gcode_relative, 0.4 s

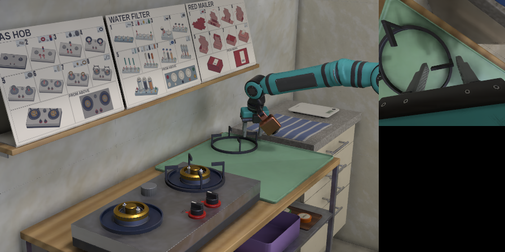R 844 -152 57, 16 -18 -97, -77 -64 0, 58. Camera -75 1906 831, 49 -81 -31, -86 -51 0

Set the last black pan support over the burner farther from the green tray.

G91 G1 X-0.1 Y0.2 Z0.6 A0.1 B0.1 C0.0 S33.6
